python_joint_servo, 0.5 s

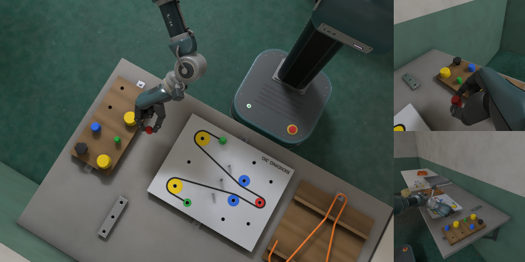R joints 64 80 -96 125 5 -66 160, 508 -324 94, 65 27 -71, 38 -92 0, 9, tips 15 30 124, 15 62 125, 6 45 63, -10 43 56, -22 42 51. Torso joints 692. Base. Camera 622 -97 1184, -16 -9 -98, -50 87 0
arm.servo_j([1.116, 1.388, -1.681, 2.189, 0.094, -1.152, 2.798])
arm.gripper.move(0.009)
arm.move_thumb(0.015, 0.030, 0.124)
arm.move_index(0.015, 0.062, 0.125)
arm.move_middle(0.006, 0.045, 0.063)
arm.move_ring(-0.010, 0.043, 0.056)
arm.move_little(-0.022, 0.042, 0.051)
torso.move(0.692)
base.move(0.000, 0.000, 0.000)

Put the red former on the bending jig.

arm.servo_j([1.125, 1.120, -1.687, 2.255, 0.078, -1.348, 2.769])
arm.gripper.move(0.000)
arm.move_thumb(0.016, 0.037, 0.122)
arm.move_index(0.017, 0.055, 0.123)
arm.move_ring(-0.011, 0.042, 0.056)
arm.move_little(-0.021, 0.042, 0.051)
